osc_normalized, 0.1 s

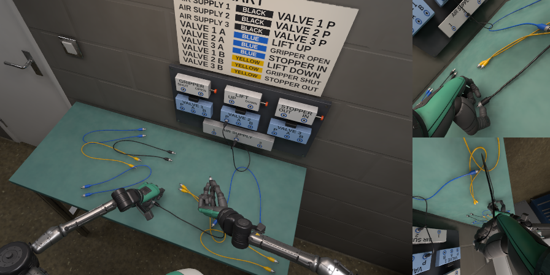R 525 87 230, 89 46 1, -26 53 -81, 4, tips 14 37 125, 25 55 126, 6 56 126, -10 43 57, -22 42 52. L 486 318 3, 0 0 -100, -96 29 0, 12, tips 18 -28 106, 18 -66 107, 7 -44 74, -9 -40 66, -21 -39 59. Base. Camera 102 -47 1104, 56 20 -80, 33 -94 -1

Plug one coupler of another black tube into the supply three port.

[0.000, 0.000, 0.000, 0.000, 0.000, 0.000, 1.00, 0.000, 0.000, 0.000, 0.000, 0.000, 0.000, 0.000, 0.000, 0.000, 0.000, 0.000, 0.000, 0.000, 0.000, 0.000, -0.002, -0.005, -0.018, 0.000, 0.000, 0.000, 0.75, 0.000, 0.000, 0.000, 0.000, 0.000, 0.000, 0.000, 0.000, 0.000, 0.000, 0.000, 0.000, 0.000, 0.000, 0.000, 0.000, 0.000, 0.000]
